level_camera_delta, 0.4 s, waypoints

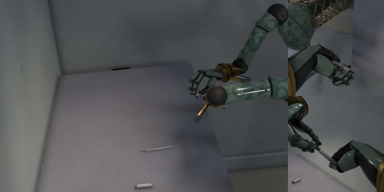R 107 787 1351, -61 59 -53, -63 -76 -13, 5, tips 13 30 104, 17 48 105, 4 48 105. L 134 773 1292, -47 25 85, -79 -54 -28, 20, tips 13 -23 105, 18 -55 105, 3 -56 105. Camera 1022, -4 50 86, 100 8 0

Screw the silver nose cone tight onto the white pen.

R501499500500500500495t502512496i500492497m500497499 L502501500546476418501t500500500i500501500m500500500
